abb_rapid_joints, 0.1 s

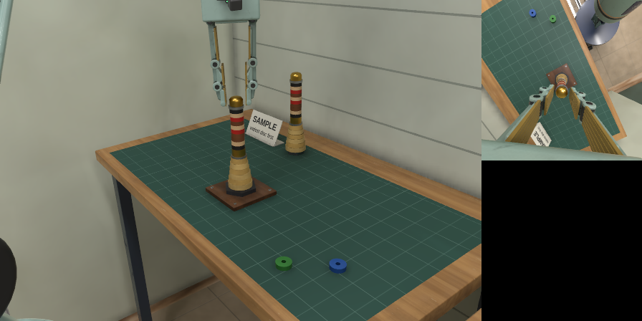R joints 65 20 105 0 55 150, 314 -615 1058, 0 0 -100, 58 81 0, 43. Torso joints 8. Camera -501 -74 1343, 75 -50 -42, -57 -82 -4
MoveAbsJ [65.2,20.2,104.9,-0.1,54.9,150.4], vmax, fine, tool0;
g_MoveTo 43.3;
Set_torso [7.7];

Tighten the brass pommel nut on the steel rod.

MoveAbsJ [65.1,20.2,104.9,-0.1,54.9,130.3], vmax, fine, tool0;
